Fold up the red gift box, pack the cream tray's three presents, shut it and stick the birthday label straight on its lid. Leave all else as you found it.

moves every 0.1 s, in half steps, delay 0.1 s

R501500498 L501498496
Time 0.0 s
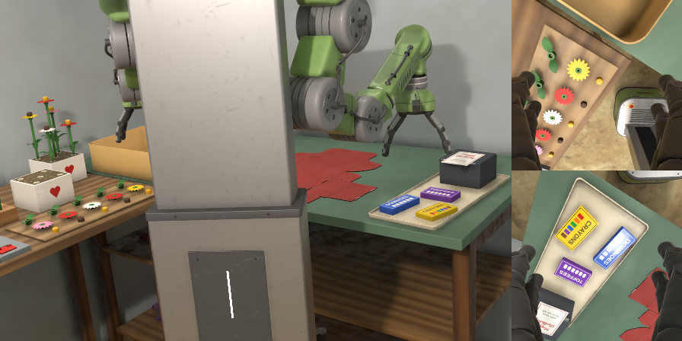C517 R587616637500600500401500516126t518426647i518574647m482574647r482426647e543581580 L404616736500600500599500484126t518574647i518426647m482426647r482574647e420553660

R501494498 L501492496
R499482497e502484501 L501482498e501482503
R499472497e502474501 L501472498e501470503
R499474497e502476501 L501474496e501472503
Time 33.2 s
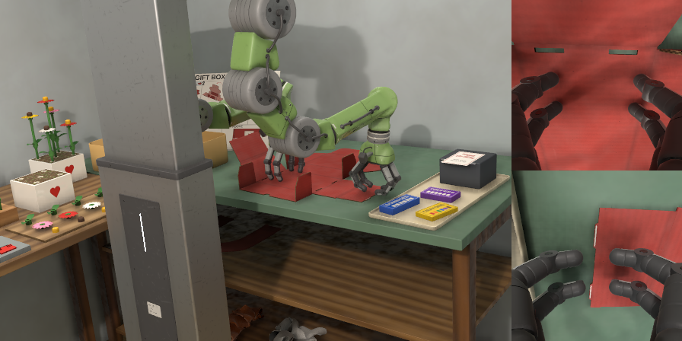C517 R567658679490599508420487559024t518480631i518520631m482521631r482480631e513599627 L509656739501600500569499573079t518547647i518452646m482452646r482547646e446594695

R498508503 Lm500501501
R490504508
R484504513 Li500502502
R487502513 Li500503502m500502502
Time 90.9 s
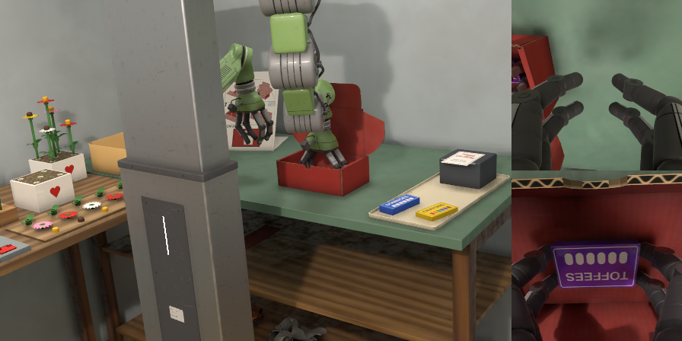C517 R536655715501600500423500564087t519448647i518551647m482551647r482448647e521588640 L489627744512599504424507565030t518523647i518477647m482477647r482523646e442582677

Rt500498500i500502500m500502500r500498500
Rt500497500i500503500m500503500r500497500
Rt500493500i500508500m500508500r500493500
Rt500495500i500509500m500509500r500493500
Ri500509500m500509500r500494500
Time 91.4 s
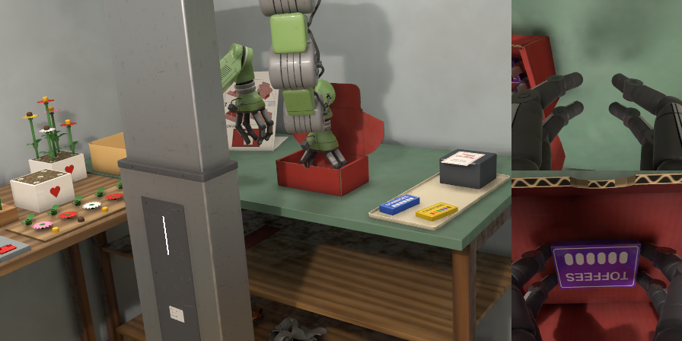C517 R536656715500600500423500564093t519444647i518553647m482554647r482445647e521588639 L489627744512599503424507565030t518523647i518477647m482477647r482523646e442582678

Ri500508500m500504500r500498500
Rm500499500
Ri500504499m500497500r500501500
Ri500502499
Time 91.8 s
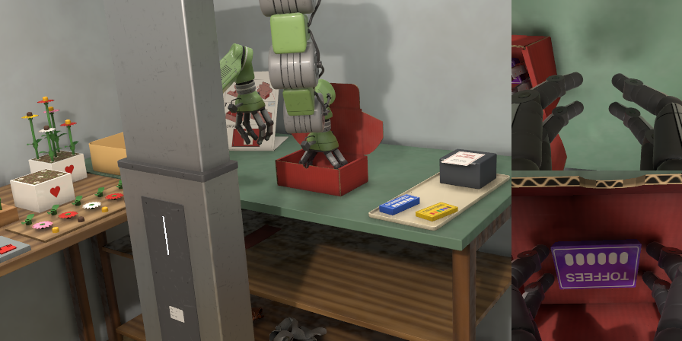C517 R536656715500600500423500564105t519441647i518562647m482562647r482440647e521588639 L489627744512599504424507565030t518523647i518477647m482477647r482523646e442582677

Ri500500499
Ri500497500m500497500
Ri500497501r500502500
Rt500504500i500492502m500492501r500508501
R499476497t500509501i500486502m500486502r500514501
R499430497t500499500i500498500m500500501r500499500
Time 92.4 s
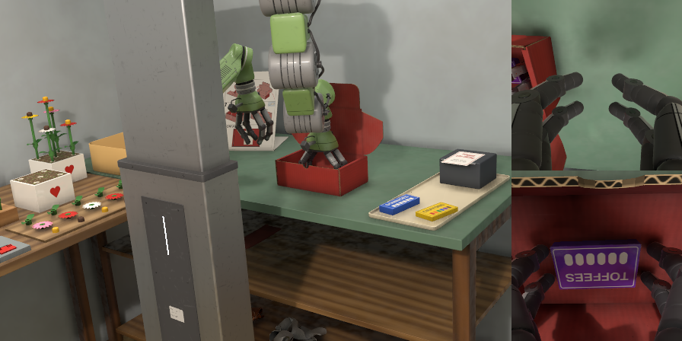C517 R536656715501600500423500564104t519442647i518561646m482559646r482442647e521588639 L489627744512599503424507565030t518523647i518477647m482477647r482523646e442582677

R504402493m500504499
R511404481r500492499
R527422463498488499500t500496499i500505499m500506499r500494499
R547442445497468501500
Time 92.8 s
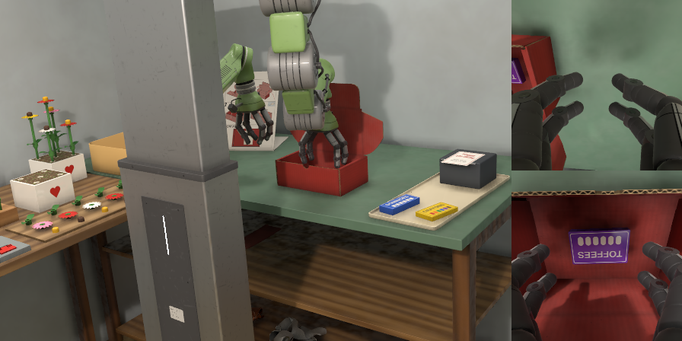C517 R537638713501600500423500564101t519441647i518558647m482557647r482442647e521586638 L489627744512599503424507565030t518523647i518477647m482477647r482523646e442582677

R563464424497456501500t500496500i500504500m500505500r500496500
R576482409498452499500i500504500r500497500
R584492397498452499500
R586498394497452501500t500498500i500502500m500502500r500498500
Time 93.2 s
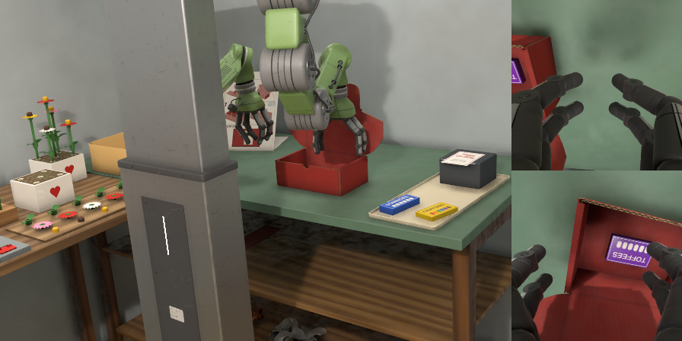C517 R550630698501600500408501539109t519437647i518562646m482563647r482438646e522584628 L489627744512599503424507565030t518523647i518477647m482477647r482523646e442582677

R582504393498452499500t500499500e491486448 Le500502500
R581508391498452499500
R580508390498452499500
R578510391497450498500
